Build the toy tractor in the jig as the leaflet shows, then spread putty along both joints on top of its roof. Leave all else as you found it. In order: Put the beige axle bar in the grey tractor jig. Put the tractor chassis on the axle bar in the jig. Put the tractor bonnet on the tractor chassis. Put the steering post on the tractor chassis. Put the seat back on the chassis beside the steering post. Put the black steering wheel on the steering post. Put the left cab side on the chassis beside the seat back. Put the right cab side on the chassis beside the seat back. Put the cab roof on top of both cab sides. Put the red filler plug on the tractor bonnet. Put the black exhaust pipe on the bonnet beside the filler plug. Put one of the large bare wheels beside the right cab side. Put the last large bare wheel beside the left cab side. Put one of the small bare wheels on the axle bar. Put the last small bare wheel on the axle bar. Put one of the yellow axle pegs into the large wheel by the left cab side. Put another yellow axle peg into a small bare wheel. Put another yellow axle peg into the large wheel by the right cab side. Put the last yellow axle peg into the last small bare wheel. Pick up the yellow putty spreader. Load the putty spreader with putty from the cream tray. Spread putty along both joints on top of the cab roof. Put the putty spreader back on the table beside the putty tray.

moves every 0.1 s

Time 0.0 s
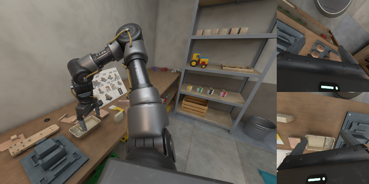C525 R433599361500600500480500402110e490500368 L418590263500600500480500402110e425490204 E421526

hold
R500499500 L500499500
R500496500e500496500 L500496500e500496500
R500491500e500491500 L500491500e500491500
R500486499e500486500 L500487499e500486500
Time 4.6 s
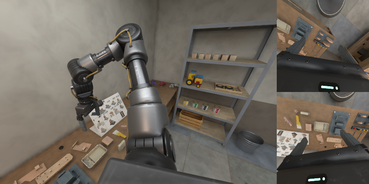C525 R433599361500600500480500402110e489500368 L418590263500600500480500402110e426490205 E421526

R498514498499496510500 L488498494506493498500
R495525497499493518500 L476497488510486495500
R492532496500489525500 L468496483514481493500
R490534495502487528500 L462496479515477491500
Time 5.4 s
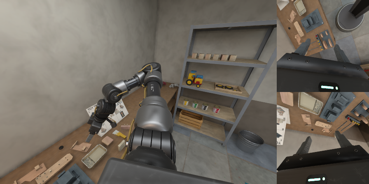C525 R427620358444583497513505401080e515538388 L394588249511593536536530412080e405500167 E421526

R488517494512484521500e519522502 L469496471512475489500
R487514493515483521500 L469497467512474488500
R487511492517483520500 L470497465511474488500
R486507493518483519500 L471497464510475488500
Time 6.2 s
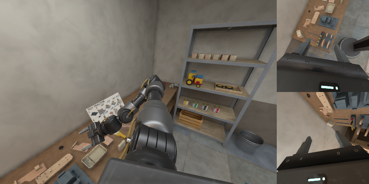C525 R415625352414550492541561432080e520557390 L370585220501573568592526471080e406521122 E421526

R481488488521480511500 L474498450512474488500
R481485488521480510500 L476498448513475488500
R481482487520479508500 L479497449513475489500
R480478487519478507500 L480498447514476490500
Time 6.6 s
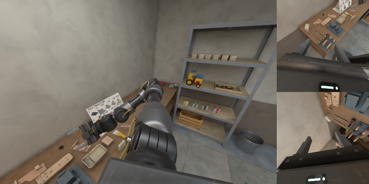C525 R407619347412543479547581466080e518561391 L361584199486561578599512509080e416534102 E421526

R479475486518478506500 L482497448514479491500
R478471485517477505500 L486498455512483493500e529522473
R478467485516476505500 L490499469508488496500
R477463485515474504500 L495499484504494498500
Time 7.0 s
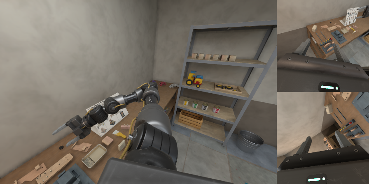C525 R398607342418543461546589502080e514566391 L355584183473550582595500531080e428543091 E421526

R476461485513473503500 L498500495
R475457485511473502500
R477457485509474501500
R481460485507477500500
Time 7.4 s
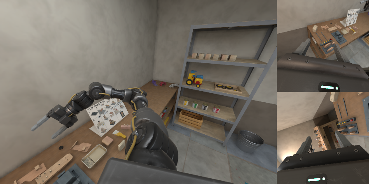C525 R389590335435548441536588531080e495576389 L355584182473550582595500531080e429544089 E421526

R487472488504484499500
R494484493502491499500
R499494498
hold
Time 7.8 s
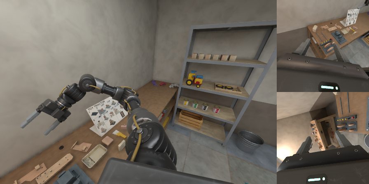C525 R386584333443550435533587537080e482575388 L355584182473550582595500531080e429544090 E421526

hold
hold
hold
hold
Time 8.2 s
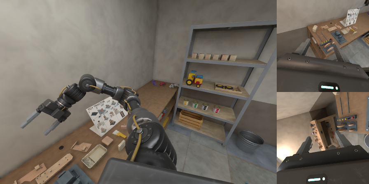C525 R386584333443550435533587537080e482575388 L355584182473550582595500531080e429544090 E421526

E507502
E526509
E555520
E589533
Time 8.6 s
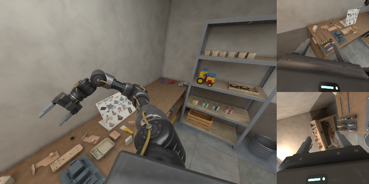C528 R400583346435550443538587533080e502574388 L350583200484550585598500519080e412543099 E429529

E620544
E643553
E657558
E662559
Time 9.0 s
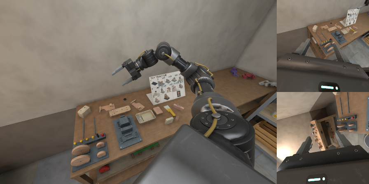C540 R479580382414550488550587506080e587570361 L357579288533550580592500462080e353539170 E462541

R500500500 E654556
E636550
E610541
E576528
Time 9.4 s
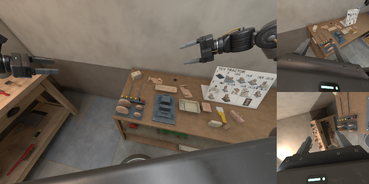C552 R560576371421550535545587479080e641567296 L407576356571550550558500419080e341536258 E494553

hold
hold
hold
hold
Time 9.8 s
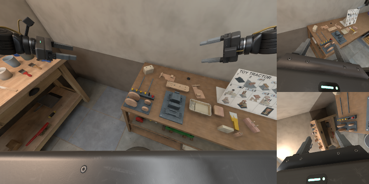C554 R573576364425550543543587475080e646566281 L419576364575550543549500413080e344536274 E500555

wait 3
B500500498
B500500491
B500500479
L501499501 B500500466
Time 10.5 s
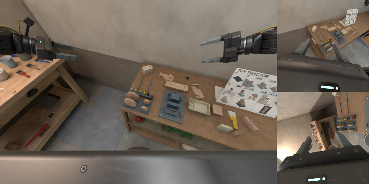C554 R573576364425550543543587475080e647566281 L419576364575550543549500413080e344536274 E500555

R503500499 L503499501 B500500454
B500500445
B500500435
R501500499 L501500500 B500500430
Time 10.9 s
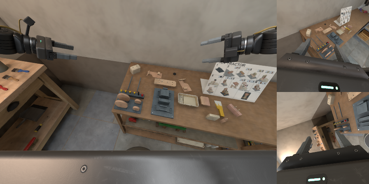C554 R574576364425550543543587475080e646566281 L420576365575550543549500413080e344536274 E500555

L500500500 B500500422
L501500500 B500500419
B500500417
B500500417
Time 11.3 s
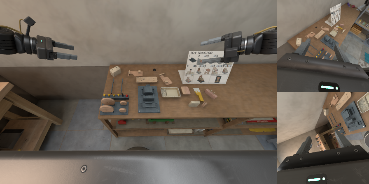C554 R574576364425550543543587475080e647566281 L420576365575550543549500413080e344536274 E500555

R501500499 B500500420
B500500423
B500500429
B500500436
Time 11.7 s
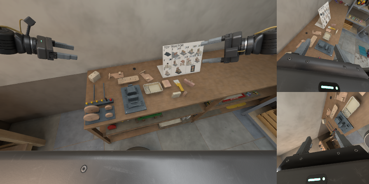C554 R574576364425550543543587475080e646566281 L420576365575550543549500413080e344536274 E500555

B500500444
R499500501 L499500499 B500500455
R498500501 B500500466
L498500499 B500500478
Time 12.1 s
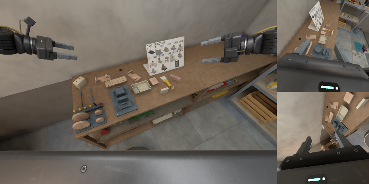C554 R574576364425550543543587475080e646566279 L420576365575550543549500413080e344536276 E500555

L497500499 B501500490
R497499500 B508500497
L498500500 B522500501
B538500501
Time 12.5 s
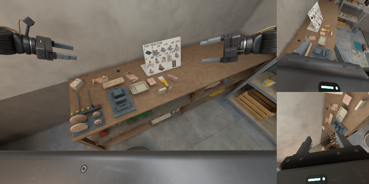C554 R573575365425550544543587475080e646567284 L419575365575550543550500413080e344536276 E500555

B550500501
B554500500
B550500500
B541500500
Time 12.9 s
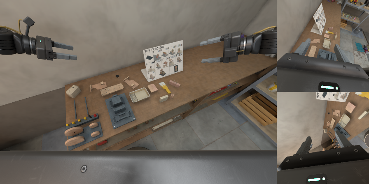C554 R573577364425550543543586474080e646566279 L419576364575550542549499413080e343536272 E500555

B524500500
B510500503
B501500514
B499500530
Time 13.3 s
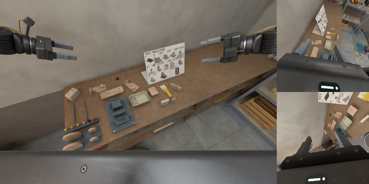C554 R573576364425550543543587475080e646566281 L419576365575550543549500413080e343536274 E500555

R498500500 L498500499500499500500 B499500546
R496501504 B500500559
L496501502 B500500569
B500500574
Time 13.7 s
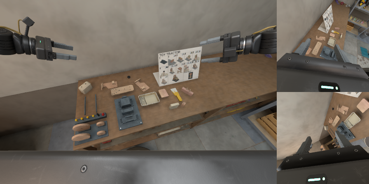C554 R573576364425550543543587475080e646567281 L419576364575550543550500413080e343536273 E500555

L499499497 B500500574
B500500568
B500500559
B500500546
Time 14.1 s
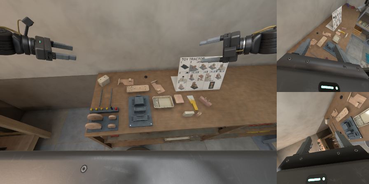C554 R573576364425550543543587475080e646567282 L419576364575550543550500413080e344536274 E500555

L502500502 B500500532
R502500500 B500500515
R503500498 L503499501
L503499500
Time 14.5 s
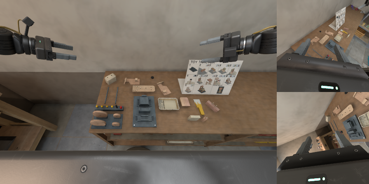C554 R573576364425550543543587475080e646566281 L419576364575550543550500413080e344536274 E500555

hold
hold
hold
hold
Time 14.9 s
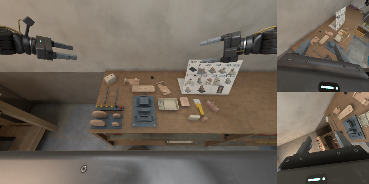C554 R573576364425550543543587475080e646566281 L419576365575550543550500413080e343536274 E500555

hold
hold
hold
R500503500e500503500 L500503500e500503500
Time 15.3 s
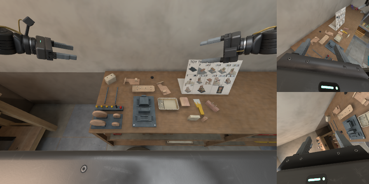C554 R573576364425550543543587475080e646567281 L419576365575550543550500413080e343536274 E500555

R500509500e500509500 L500509500e500509500
R500516500e500517500 L499517500e500517500
R500522500e500522500 L500523500e500522500
R500528500e500525499 L500527500e500525500
